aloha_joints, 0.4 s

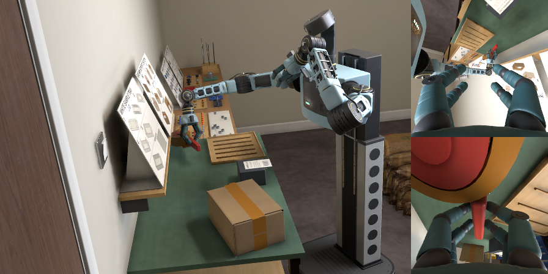R joints 68 58 -65 58 -81 84 -6, 557 -415 890, 10 37 -92, -99 -2 -12, 16, tips 19 -16 131, 19 16 130, -19 14 129, -19 -17 131. L joints 91 44 -35 130 114 -85 -68, 293 31 1246, 20 -72 -67, 96 27 0, 44, tips 19 30 131, 19 -31 131, -19 -30 131, -19 30 131. Torso joints 672. Base. Camera 1200 1636 1756, -31 -88 -37, -92 37 -11
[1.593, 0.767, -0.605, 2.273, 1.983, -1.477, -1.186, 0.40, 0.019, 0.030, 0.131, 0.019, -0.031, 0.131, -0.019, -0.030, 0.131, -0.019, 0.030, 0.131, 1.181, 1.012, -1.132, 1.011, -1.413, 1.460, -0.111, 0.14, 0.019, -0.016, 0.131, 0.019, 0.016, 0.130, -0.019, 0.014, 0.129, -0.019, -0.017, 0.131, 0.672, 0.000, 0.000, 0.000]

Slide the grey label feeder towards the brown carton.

[1.593, 0.768, -0.603, 2.275, 1.985, -1.477, -1.185, 0.39, 0.019, 0.030, 0.131, 0.019, -0.030, 0.131, -0.019, -0.030, 0.131, -0.019, 0.030, 0.131, 1.101, 0.965, -1.151, 0.959, -1.428, 1.356, -0.157, 0.01, 0.019, 0.003, 0.122, 0.019, -0.013, 0.114, -0.019, -0.013, 0.115, -0.019, 0.015, 0.112, 0.672, 0.000, 0.000, 0.000]
